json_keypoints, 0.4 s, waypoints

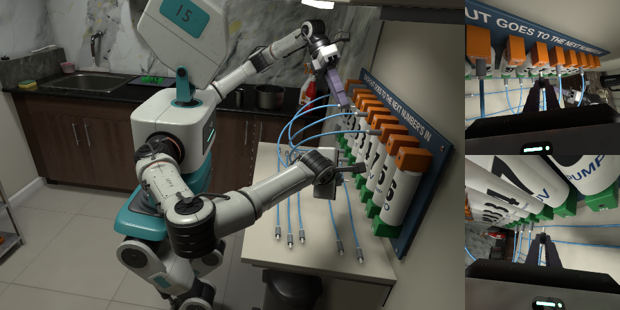R 551 -106 118, 42 73 -54, 0 -60 -80, 13. L 553 36 305, 42 -53 -73, -1 -81 59, 13. Base. Camera 326 -859 582, -10 87 -48, 99 14 4
{"right": {"points": [500.2, -192.8, 183.3, 551.2, -95.8, 131.7, 551.0, -115.6, 105.0]}, "left": {"points": [502.2, 100.6, 393.1, 552.6, 23.0, 314.9, 552.9, 50.0, 295.5]}, "base": [0.0, 0.0, 0.000]}

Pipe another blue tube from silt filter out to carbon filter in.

{"right": {"points": [507.7, -191.5, 184.7, 559.4, -99.0, 127.4, 559.3, -111.2, 111.3]}, "left": {"points": [509.5, 100.5, 394.4, 560.0, 28.9, 311.9, 560.0, 45.3, 300.1]}}
